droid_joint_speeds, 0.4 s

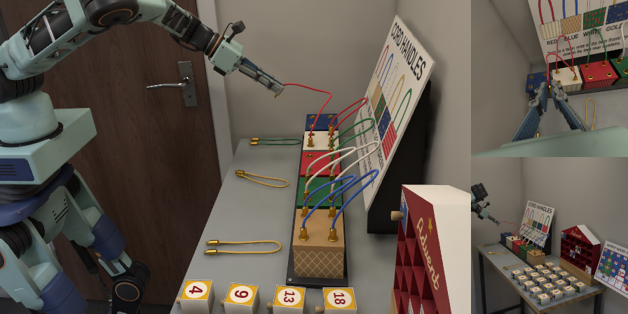R joints 20 64 78 118 54 -73 105, 585 276 225, 77 9 -63, 11 -99 -1, 10. Torso joints 413. Base. Camera 726 -816 584, -22 86 -45, 98 19 -11

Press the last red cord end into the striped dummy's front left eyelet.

[0.32, 0.52, -0.51, -0.01, -1.93, 0.36, 0.36, 1.00, -0.001, 0.000, 0.000, 0.000]
